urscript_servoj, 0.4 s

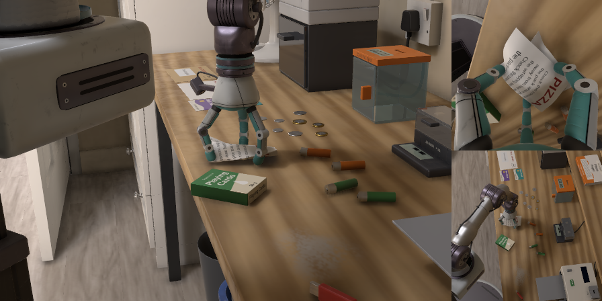R joints -6 75 76 31 47, 479 49 14, -4 -1 -100, 76 -64 -2, 77, tips 0 -42 123, 43 25 123, -38 22 124. Torso joints 688. Camera -310 -464 352, 78 53 -34, 55 -84 -4
servoj([-0.1131, 1.3116, 1.3336, 0.5327, 0.8135])
rq_move(91)
set_thumb([0.000, -0.042, 0.123])
set_index([0.043, 0.025, 0.123])
set_middle([-0.038, 0.022, 0.124])
set_torso([0.688])

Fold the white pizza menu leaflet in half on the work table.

servoj([-0.1115, 1.2781, 1.4428, 0.3940, 0.8206])
rq_move(108)
set_thumb([0.000, -0.039, 0.123])
set_index([0.037, 0.021, 0.124])
set_middle([-0.037, 0.021, 0.124])
